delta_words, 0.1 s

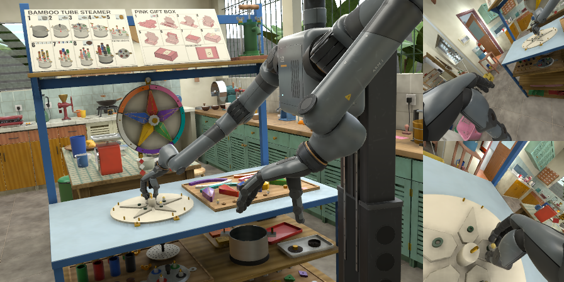R -303 523 1635, -3 100 2, -86 -3 51, 20, tips 16 28 123, 25 65 124, 6 65 124, -13 42 62. L 108 298 784, -19 98 8, 91 20 -36, 96, tips 17 13 122, 29 -106 123, 6 -107 125, -18 -107 121. Base. Camera 1381, -1 18 98, 100 7 0

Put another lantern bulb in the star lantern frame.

R right 0t500500500i500501500m500500500r500499503
